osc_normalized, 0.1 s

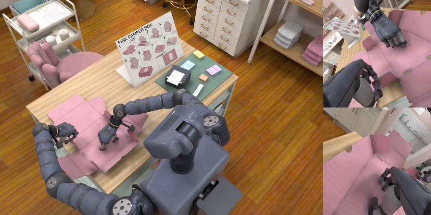R 508 -20 839, 1 2 -100, -1 100 2, 26, tips 16 19 106, 16 75 107, 6 43 74, -10 40 67, -21 39 60. L 645 109 891, 2 0 -100, 0 100 0, 0, tips 18 -37 106, 19 -51 108, 7 -45 63, -10 -42 56, -22 -42 51. Base. Camera -181 371 2233, 39 -44 -81, -72 -69 3

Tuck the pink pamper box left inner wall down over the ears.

[0.000, 0.000, 0.000, 0.000, 0.000, 0.000, 0.46, 0.000, 0.000, 0.000, 0.000, 0.000, 0.000, 0.000, 0.000, 0.000, 0.000, 0.000, 0.000, 0.000, 0.000, 0.000, -0.044, -0.006, 0.022, 0.008, -0.027, 0.014, 1.00, 0.000, 0.000, 0.000, 0.000, 0.000, 0.000, 0.000, 0.000, 0.000, 0.000, 0.000, 0.000, 0.000, 0.000, 0.000, 0.000, 0.000, 0.000]
